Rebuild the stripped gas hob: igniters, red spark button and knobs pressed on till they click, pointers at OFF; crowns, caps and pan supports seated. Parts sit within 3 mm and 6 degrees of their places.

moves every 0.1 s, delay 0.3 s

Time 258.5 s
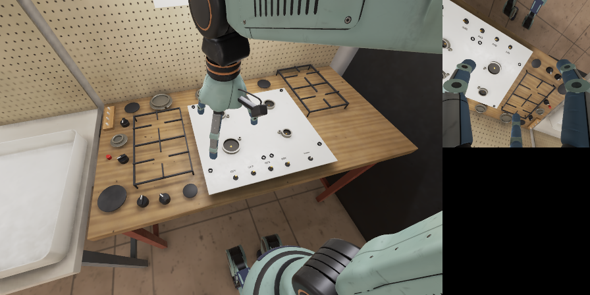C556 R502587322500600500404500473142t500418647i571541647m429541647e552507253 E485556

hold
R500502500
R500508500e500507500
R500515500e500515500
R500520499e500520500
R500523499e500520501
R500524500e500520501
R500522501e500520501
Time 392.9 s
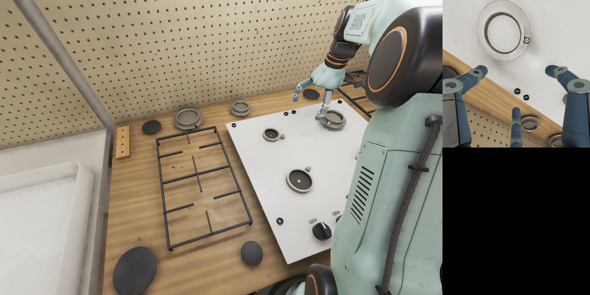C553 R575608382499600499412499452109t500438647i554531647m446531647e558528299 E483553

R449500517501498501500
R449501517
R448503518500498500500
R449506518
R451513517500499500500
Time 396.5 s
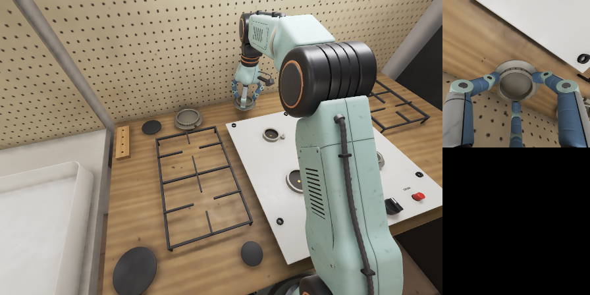C553 R526612391500600500401500488060t500461647i533518646m467519647e541538308 E483553

R520492461499535500500
R519494460499535500500
R519495460500534500500
R519495461499533500500
R518495463499532500500
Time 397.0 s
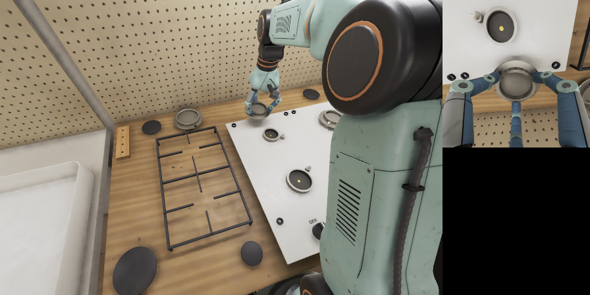C553 R537608370499600500414499551060t500461647i533518646m467519647e545521289 E483553

R514496471499526500500
R511497479499518499500
R506499489499509499500
hold
hold
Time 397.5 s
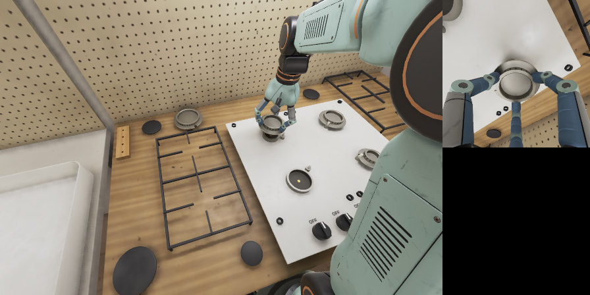C553 R545606355500600500445500584060t500461647i533518646m467519647e548513273 E483553

hold
R499507501i470485487m530484487
R498515502500499500500
R499515502
R499511501500499500500
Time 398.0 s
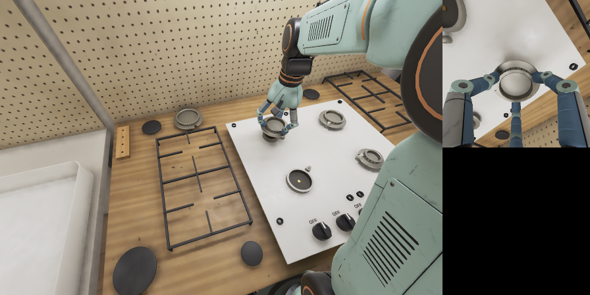C553 R545608354500600500447500585060t500461647i533519646m467519647e548513273 E483553

R500508500
R500507500
R500507500
R500507500
hold
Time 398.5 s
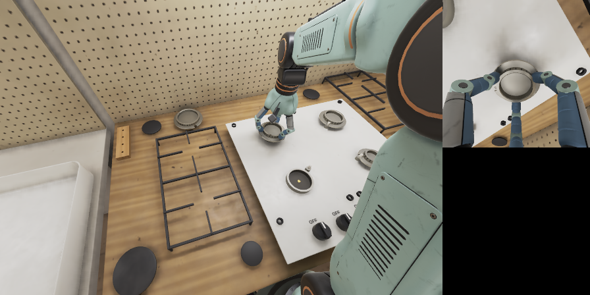C553 R545614355500600500446500584060t500461647i533519646m467519647e548515276 E483553

hold
Rt500516495i477489492m523488492
Rt500506498i492496498m508496498
R500499500t500499500i501500500m499500500
Rt500497500i503502500m497502500
R500498500t500495500i504502500m496502500
R499495500t500483500i515509500m485509500
R494490502500501500500t500474500i523514500m477514500
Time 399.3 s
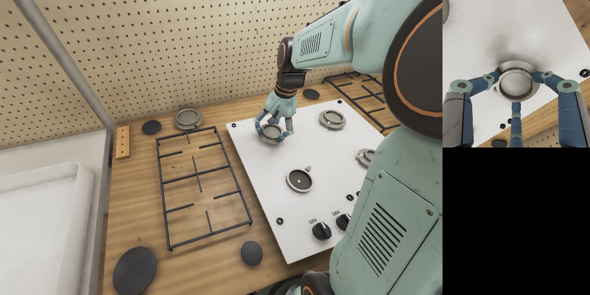C553 R545615355500600500446500584065t500459647i535520647m465520647e548515276 E483553

R486485505500502500500t500472500i526515500m474515500
R472486511500505500500i517510499m483510499
R460491516500507500500
R454495518500508500500t500498500
R451498518500509501500i501501500
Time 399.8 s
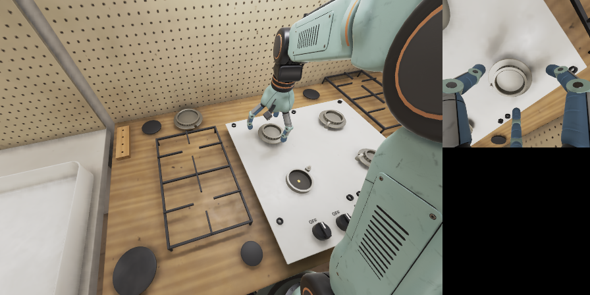C553 R538609357500600500449500586126t500428647i561535647m439536647e546515277 E483553

R452499518500509501500
R451500519500509501500
R451500519500509501500
R451500519500509500500
R452501519501509500500
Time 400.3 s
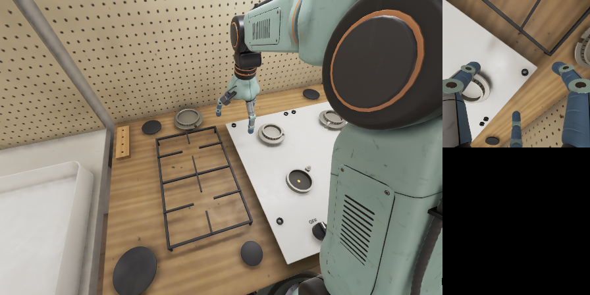C553 R512608367500600499464501593132t500426647i564537647m436537646e539522287 E483553

R451501519501509501500
R451503519500509501500
R452507518500509501500
R455514517501509501500
R460519516501508501500
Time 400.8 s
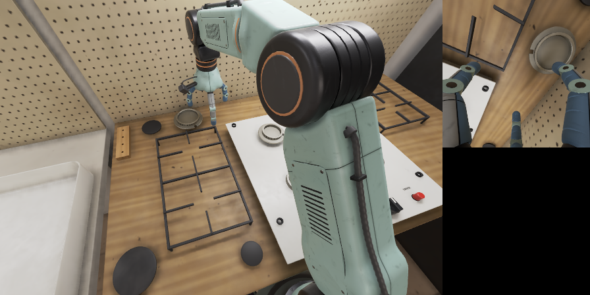C553 R482609378501600499483501599132t500426647i564537647m436537646e526536301 E483553

R472523511500506500500
R486522506500505500500
R495513502
hold
hold
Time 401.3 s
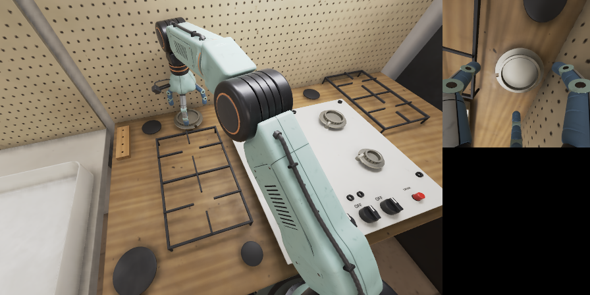C553 R467618383501600499495501600132t500426647i564537647m436537646e514554310 E483553

hold
R500508501t500512500i490494500m511494500
R500515502t500513500
R500516502i490494500m510494500
R500513500t500505500i490494500m510494500
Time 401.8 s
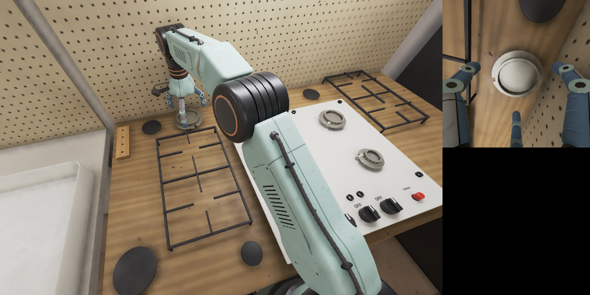C553 R467621383500600500496500600127t500428647i562536647m438536647e514554310 E483553

R500509500t500503500i490494500m510493500
R500504500t500504500i490494500m510494500
R500502500t500506500i490494500m510494500
Rt500508500i500501500m500501500
Rt500509500i501501500m499501500
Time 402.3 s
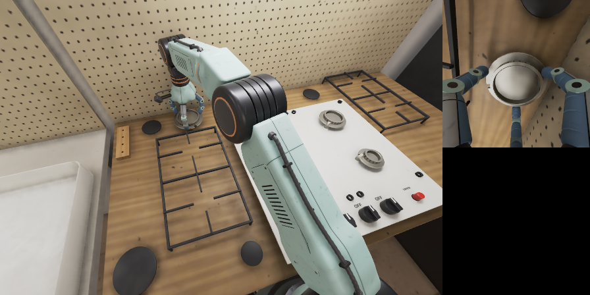C553 R467627384500600500495500600093t500442647i546526647m454526646e513555311 E483553

Rt500498500i499500500m501500500
Rt500504499i486491498m514491498
Rt500513498i474484494m525486495
Rt500522497i469482492m531482492
Ri470485492m530485492
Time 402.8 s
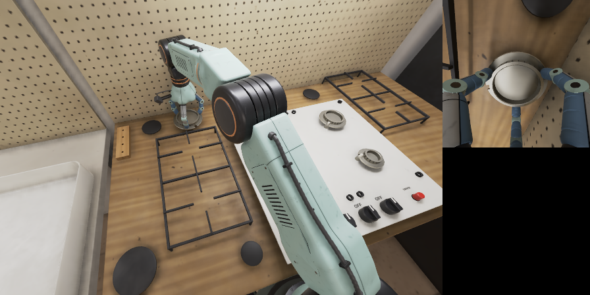C553 R467627384500600500495500600089t500446647i545526647m456525646e513555311 E483553

Rt500522497
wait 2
R500493500
R501486500500499500500
R504478497501493500500
R510473493500486500500
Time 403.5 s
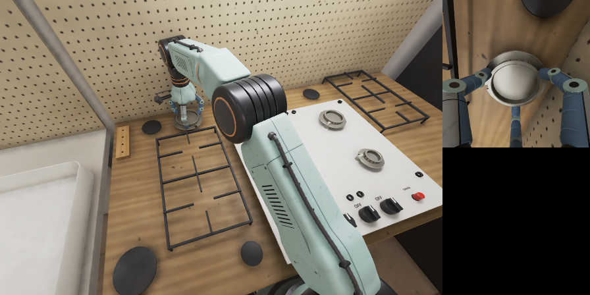C553 R467627384500600500495500600085t500447646i544524646m457524646e514555311 E483553

R520471485500479500500
R530473479500474500500
R537478474500472500500
R540485472500471500500
R540491471499471500500
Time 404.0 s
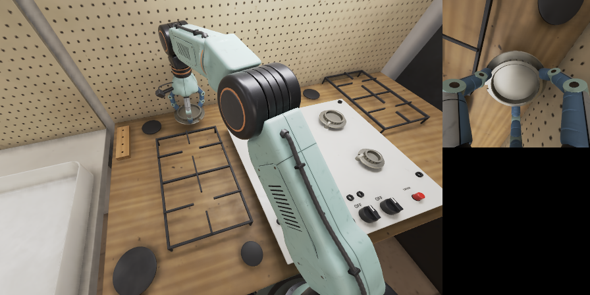C553 R473614379500600500471500596085t500447646i544524646m457524646e520541303 E483553

R541493471499472499500
R541494471500472499500
R542495471500471500500
R541495471499471500500
R541495471499471499500i469486492m529484492
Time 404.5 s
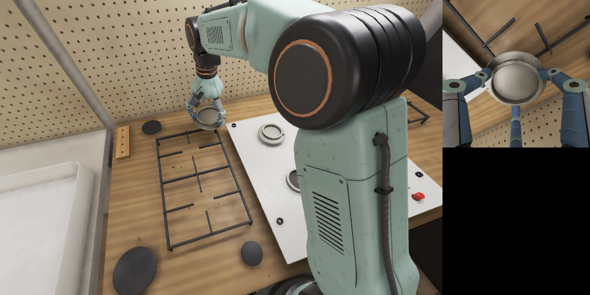C553 R495608364500600501426499567085t500447646i544524646m457524646e535522287 E483553

R541495471500472499500
R541495471500472499500
R540495472499472499500
R538496474499473499500
R531496478500478499500
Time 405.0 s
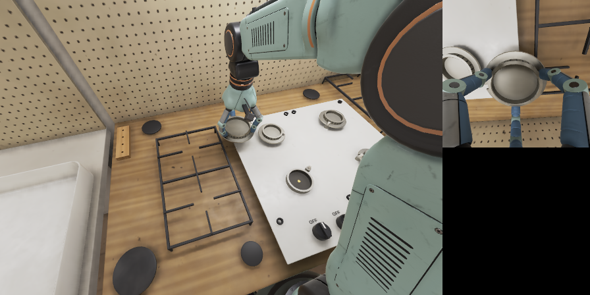C553 R518606349499600501402499519085t500447646i544524646m457523646e545512269 E483553

R522497484500485499500
R511498492499492499500
hold
hold
hold
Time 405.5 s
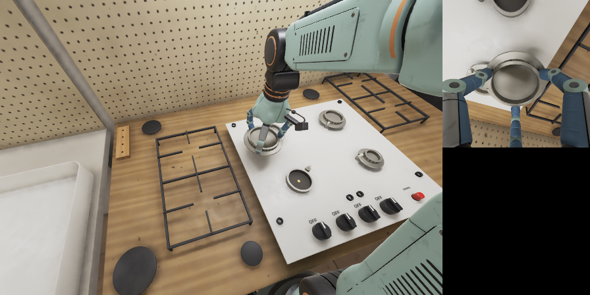C553 R535605337500600500402500480085t500447646i544524646m457523646e548509258 E483553

B499500500
B491497500
B479491500
B465485500
R503498498 B455480500
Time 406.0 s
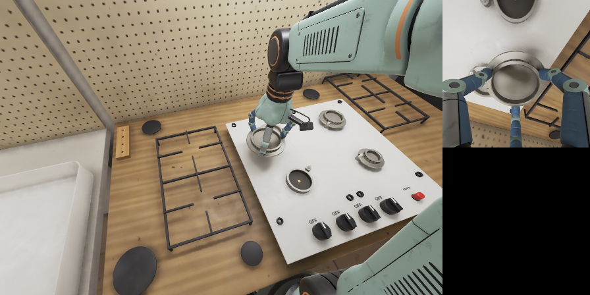C553 R535605337500600499402500479085t500447646i543524646m457523646e549509257 E483553

B449478501
B451479501
B457482500
B468486500
B481492500
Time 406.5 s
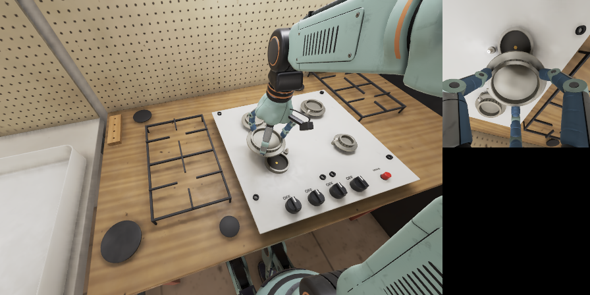C553 R535605337500600500402500480085t500447646i544524646m457523646e548509258 E483553

R499500502500500500500
hold
hold
hold
hold
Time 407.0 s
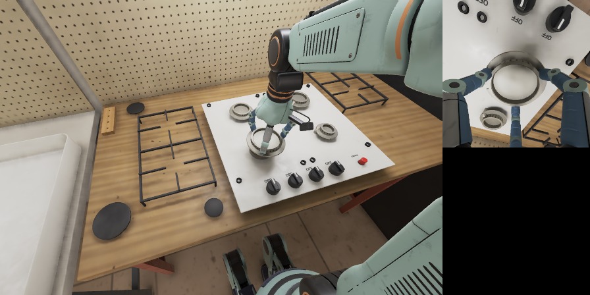C553 R535605337500600500402500480085t500447646i544524646m457523646e549509258 E483553

hold
hold
R499509501500502500500
R499518502500504500500
R499518502
R499512501501501500500
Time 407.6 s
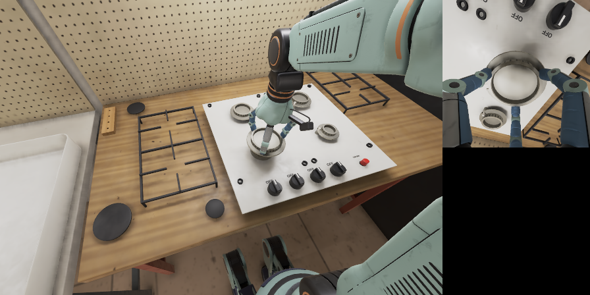C553 R535606338500600500402500481085t500447646i544524646m457523646e548509259 E483553

R500509500501501500500
R500508500
R500507500
R500507499i470485493m530485492
hold
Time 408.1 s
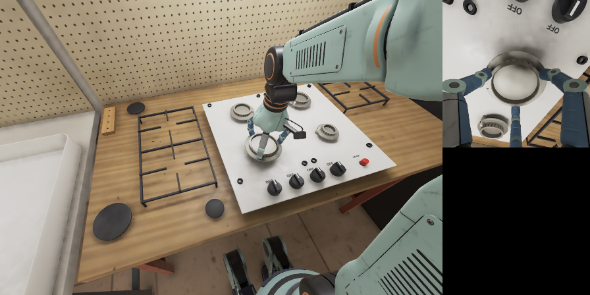C553 R534613338500600501401500484085t500447646i543524646m457523646e548510262 E483553

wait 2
Rt500511499i485492498m516492497
Rt500500499i500500501m500500501
R500500499t500498500i502501500m498501500
R500499500t500496500i504502500m497502500
R500498500t500490501i510506500m491506500
R499496499t500479500i520512500m480513499
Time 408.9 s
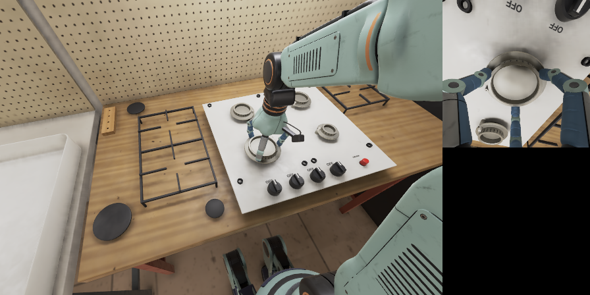C553 R534615338500600500401500484090t500445646i545525646m454525647e548510263 E483553

R494490497i519511500m481512500
R487484493m488508499
R473485486500501500500t500497500m496503500
R459490479500502500500i501501500
R453495475499502500500
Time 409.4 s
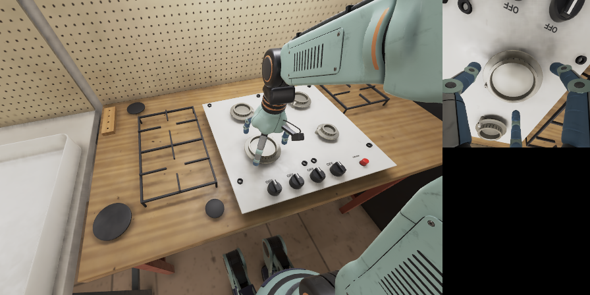C553 R531611337500600501401500484134t500424646i565537647m435537647e548510260 E483553

R452497475499502500500
R452499476499502501500
R452500475500502501500
R451500475500502501500
R451500475499502501500
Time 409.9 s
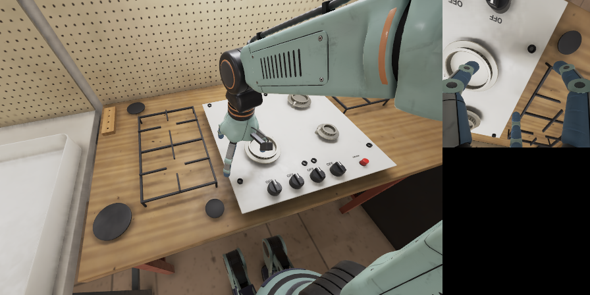C553 R507608324501600501401501488137t500424647i566538647m434538647e550509257 E483553

R451501475499502501500
R451501475499503501500
R451500475
R451500475499502501500
R451501475499502501500
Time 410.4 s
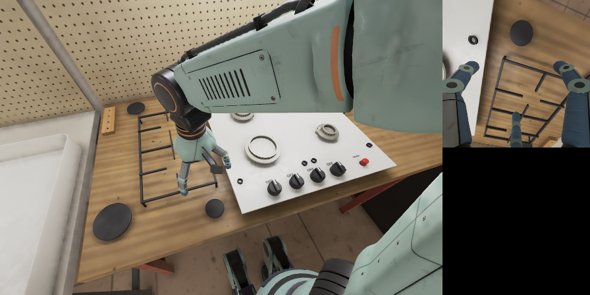C553 R481608310501600501400501492136t500424647i566538647m434538647e545510262 E483553

R451501475499502501500
R451501475499502501500
R451502475500502501500
R451505475500502501500
R453510476499502501500
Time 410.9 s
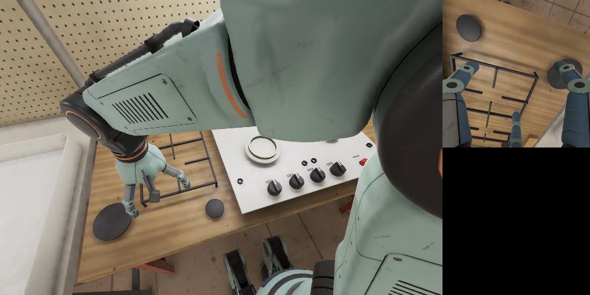C553 R455608296501600500400501496136t500424647i566538647m434538647e531514266 E483553

R457520478499502501500
R463528482500502501500
R476530488500502501500
R490527495
R498516499
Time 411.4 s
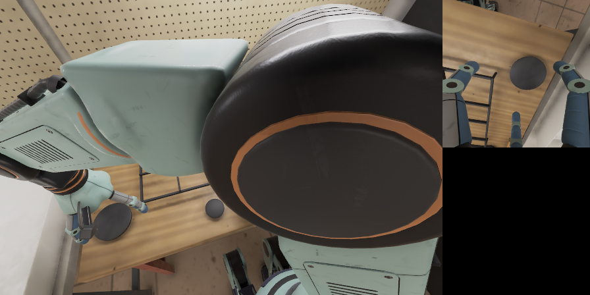C553 R430617283500600500400500500136t500424647i566538647m434538647e511522267 E483553

R500505500
R500500500500500500500
R500500500
R500502500t500507500i495497500m505497500
R498508502t500513500i490494500m510494500
R497514503i490494500m510494500
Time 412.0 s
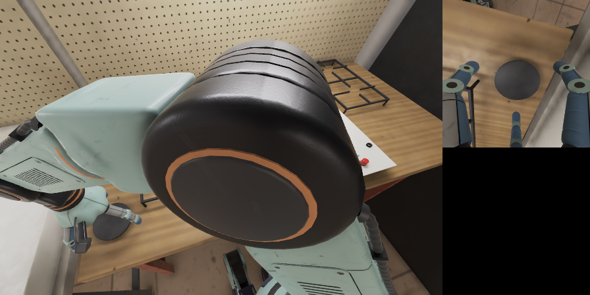C553 R428623282500600500400500501136t500424647i566538647m434538647e507525267 E483553

R497516503t500508500i490495500m510495500
R498513502t500504500i490494500m510495500
R500509501t500504500i490494500m510495500
R500505500t500505500i490494500m510494500
R500502500t500507500i491495500m498501500
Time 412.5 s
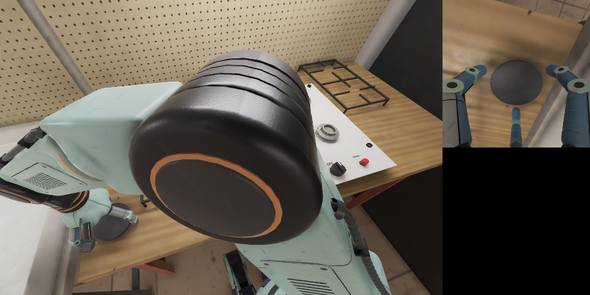C553 R427630283500600500400500501103t500438647i551529647m449530647e504527269 E483553

Rt500508500i501501500
Rt500505500
Rt500502500i492496500m510494500
Rt500507500i483490498m519489499
Rt500513499i477487496m525486497
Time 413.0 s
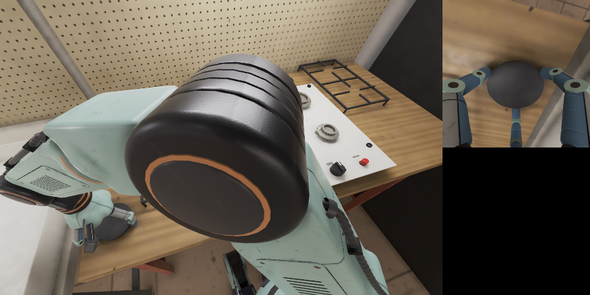C553 R427630283500600500400500501098t500445647i548528647m448530647e503528269 E483553

R500499500m523488497
R500493500t500514499i479490497
R501485500500501500500m522489498
R506474502500503500500
R513466506500505500500m521488498
R524463512500507500500
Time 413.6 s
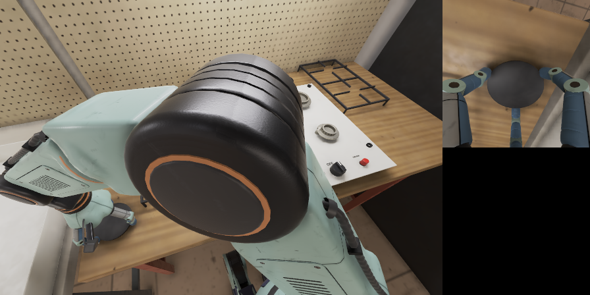C553 R427628283500600500400500501093t500445647i546525647m451528647e504527268 E483553

R534468517500508500500
R541477520500508500500
R545485522500508499500
R546492522500508499500
R547495523500509500500
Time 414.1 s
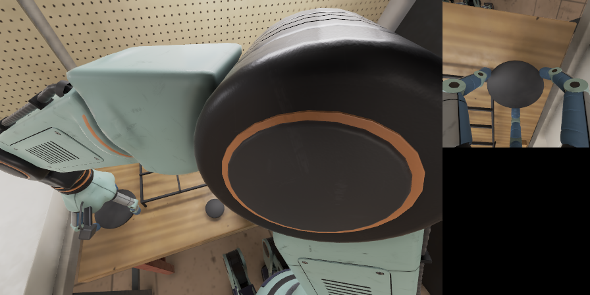C553 R439612289499600500401499513093t500445647i546525647m451527647e520518268 E483553

R547496523500509500500
R547497523500508499500
R547497523500508499500
R547497523500508499500
R547497523501508499500
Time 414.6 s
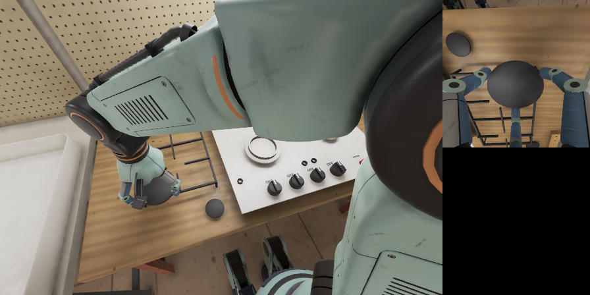C553 R464609302499600500404499528093t500445647i546525647m450527647e538512265 E483553

R546497523501508499500i480489497m521488498
R546497523500508499500
R547497524500508499500
R548497524501508499500
R548497523501509499500
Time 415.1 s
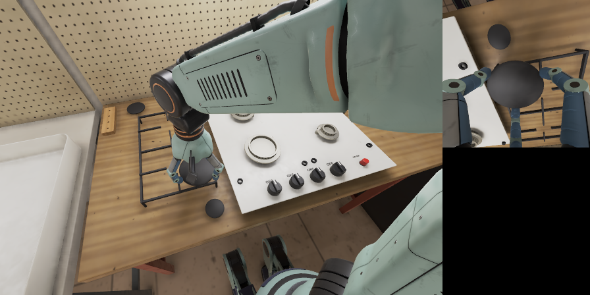C553 R490608315499600500409499542093t500445647i546525647m450527647e548509259 E483553

R547497523500509499500
R546497524500508499500
R546497524500508499500
R545497523501508499500
R536498519501506499500
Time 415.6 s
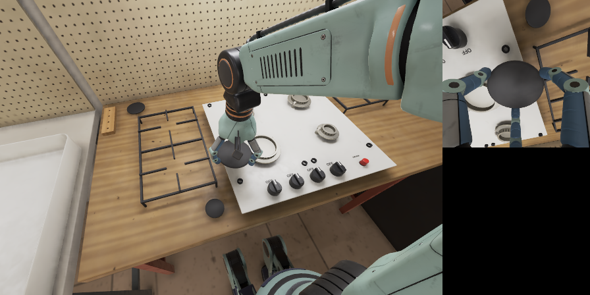C553 R518607329499600499418500557093t500445647i546524647m450527647e550509255 E483553

R526498514500504499500
R513498508
R504499502
Rm521487498
R500499500
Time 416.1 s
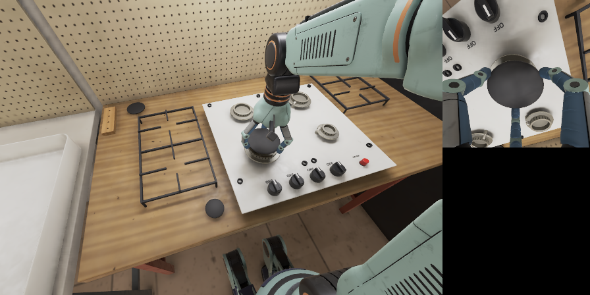C553 R535606337499600499424500565093t500445647i546524647m450527647e548509258 E483553

hold
hold
hold
R499499501
hold
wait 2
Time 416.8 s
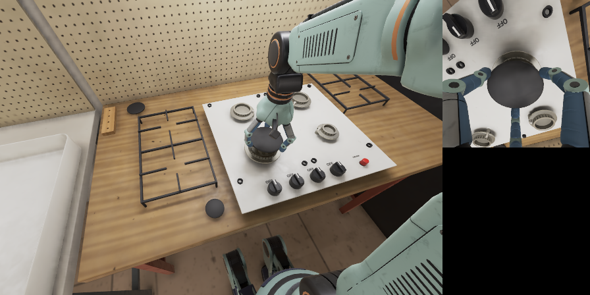C553 R535606338500600500424500565093t500445647i546524647m450527647e548509259 E483553

R499508500501500499500i481488497
R499516500
R499515500
R499510500
R500508499
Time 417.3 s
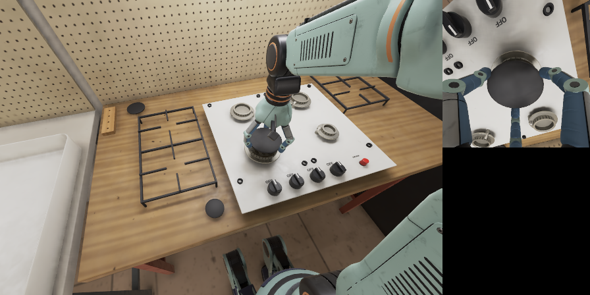C553 R534610338501600500424500565093t500445647i547524647m451527647e548510260 E483553

R500507500i480489497m520487497
hold
R500500500
hold
hold
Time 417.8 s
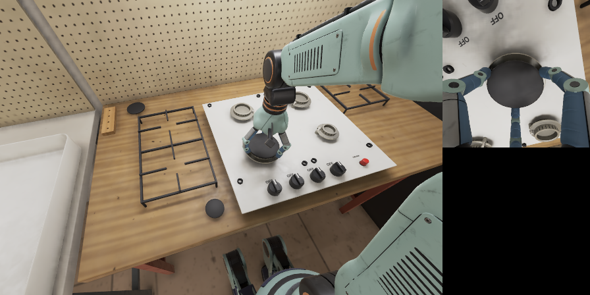C553 R534614338501600500424500565096t500443647i548524647m449527647e548510262 E483553

Rt500507500i490495500m510493500
Rt500501500i500500501m500500501
Rt500498500i502501500m498501500
R500499500t500496500i503502500m497502500
R500498500t500490500i510507500m492505500
R500496500i509507500m493505500
R500491500t500495500i506506500m497503500
R500487500
R500485500t500501500
R500486500
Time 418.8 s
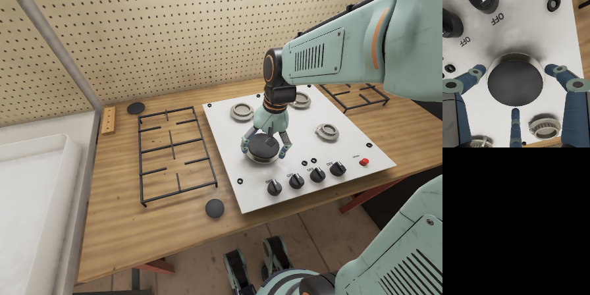C553 R534612338501600500424500565115t500434647i557531647m442532647e548510261 E483553

R500491500
Rm501501500
hold
hold
R493501492500501500500t500510500i491495500m508495500
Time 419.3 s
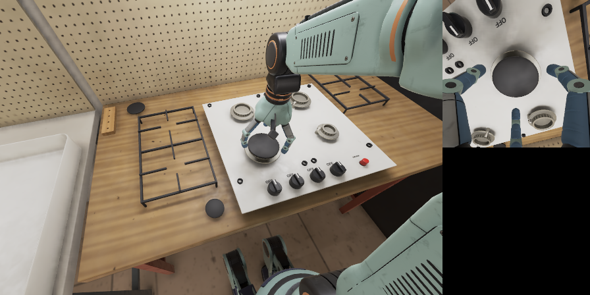C553 R534606338501600500424500565114t500435647i557532647m444533647e548509258 E483553

R485501482500502500500t500504500i496498500m504497500
R477501472500504500500t500503500m502499500
R472501466500505500500t500500499i497498500m503498500
R469502462499506501500t500501500
R468502461499506501500t500502500
R467503460499506501500t500504500i498499499
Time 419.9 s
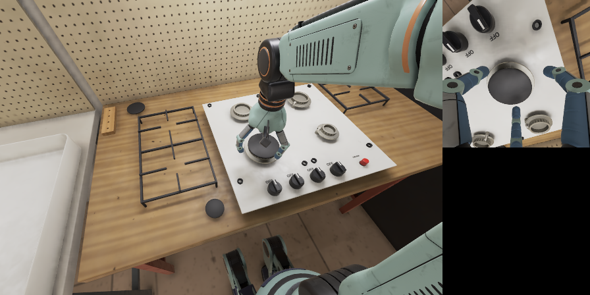C553 R527607329501600501427500568104t500440647i552530647m448530647e551508251 E483553

R467504460499506501500t500506500i493496500m507496500
R468508461499506501500t500502500i499500500m501500500
R469513462499506501500t500504500i493496500m507496499
R472521466499506501500t500499500i502502500m498501500
R476528472499506501500
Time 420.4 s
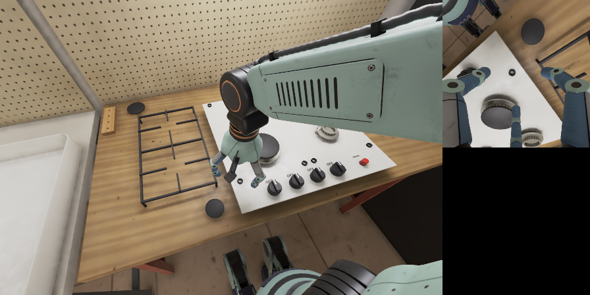C553 R509608308501600501435500576091t500445647i546526647m454527647e559508246 E483553

R485529482499505501500m496502500
R493525491499503501500
R498515497
Ri501500500
R500500500500500500500
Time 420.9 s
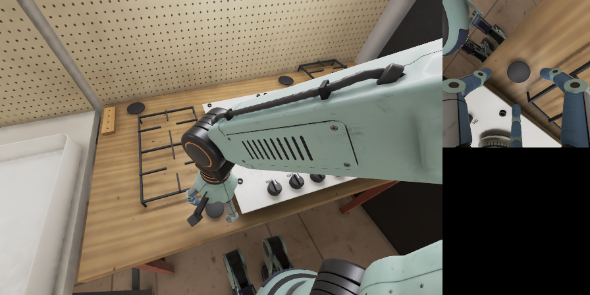C553 R498622293500600500443500582093t500445647i547527647m453527647e556508253 E483553

hold
hold
R499507501t500506500i495497500m505497500
R498514501t500512500i490494500m510494500
R498516501i490494500m510494500
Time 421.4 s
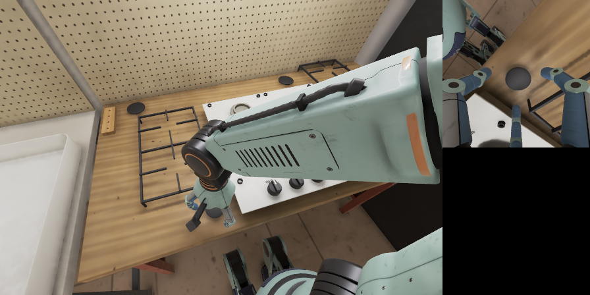C553 R497623293500600500443500582094t500445647i548527647m452527647e555508253 E483553

R499513500t500511500i490494500m510494500
R500509500t500512500i489494500m510494500
R500505501t500512500i489494500m511494500
Rt500512500i489494500m511494500
R500501500t500512500i489494500m511494500
